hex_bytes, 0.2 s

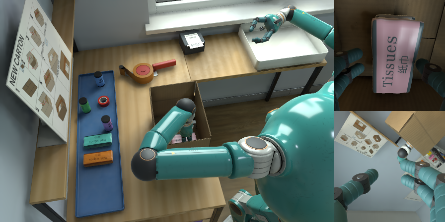R 378 850 1035, -80 4 -59, 46 67 -59, 30, tips 0 -24 145, 12 23 146, -12 24 147. L 56 1069 616, 2 100 1, -16 -1 99, 72, tips 0 45 145, 12 -44 146, -12 -43 147. Base. Camera 1144, -2 81 58, 100 2 0

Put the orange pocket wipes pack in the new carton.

800800800800800800C2B8008008008008008008008008008008008008008008006E0800800800800800800800800800800800800
